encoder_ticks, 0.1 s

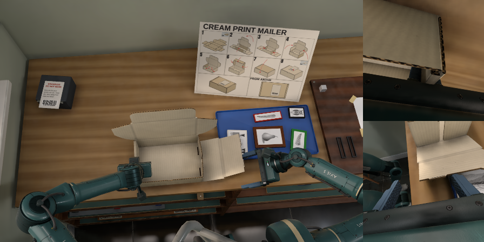R joints 13 82 -43 115 -54 41 -83, 349 -240 62, 16 77 -62, 98 -19 1, 96. L joints 95 30 -127 107 -126 49 -95, 482 116 23, 40 -9 -91, 19 98 -1, 9. Torso joints 395. Base. Camera 94 60 1298, 37 -11 -92, -27 -96 0
2196,2976,1555,3351,1436,2517,1108,96,3128,2393,606,3269,611,2609,967,9,395,0,0,2048

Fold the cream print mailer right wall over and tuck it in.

2247,2974,1565,3384,1358,2553,1172,96,3122,2384,604,3269,591,2622,982,0,394,0,0,2048
